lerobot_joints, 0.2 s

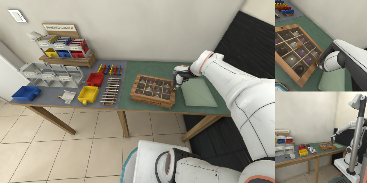R joints 8 -17 128 6 43 -41, 506 -7 116, -4 -1 -100, 98 17 -4, 0, tips 21 56 177, 23 76 179, 9 62 105, -14 57 93, -30 55 84. Torso joints 373. Base. Camera 16 168 614, 63 10 -77, 16 -99 0
{"j1.pos": 8.5, "j2.pos": -16.9, "j3.pos": 127.8, "j4.pos": 6.1, "j5.pos": 42.9, "j6.pos": -40.5, "grip.pos": 0, "thumb_x.pos": 21.4, "thumb_y.pos": 55.6, "thumb_z.pos": 176.9, "index_x.pos": 23.2, "index_y.pos": 76.3, "index_z.pos": 178.9, "middle_x.pos": 9.0, "middle_y.pos": 62.2, "middle_z.pos": 105.2, "ring_x.pos": -13.8, "ring_y.pos": 56.6, "ring_z.pos": 93.3, "little_x.pos": -30.0, "little_y.pos": 55.1, "little_z.pos": 84.5, "t1.pos": 372.6, "forward.pos": 0.0, "left.pos": 0.0, "turn_left.pos": 0.0}

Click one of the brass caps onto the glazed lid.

{"j1.pos": 8.5, "j2.pos": -16.9, "j3.pos": 127.8, "j4.pos": 6.1, "j5.pos": 42.9, "j6.pos": -40.5, "grip.pos": 0, "thumb_x.pos": 21.4, "thumb_y.pos": 58.6, "thumb_z.pos": 175.9, "index_x.pos": 23.2, "index_y.pos": 71.3, "index_z.pos": 177.9, "middle_x.pos": 8.7, "middle_y.pos": 62.1, "middle_z.pos": 104.5, "ring_x.pos": -13.8, "ring_y.pos": 56.6, "ring_z.pos": 93.4, "little_x.pos": -29.6, "little_y.pos": 55.2, "little_z.pos": 84.5, "t1.pos": 372.6, "forward.pos": -0.1, "left.pos": 0.0, "turn_left.pos": 0.0}
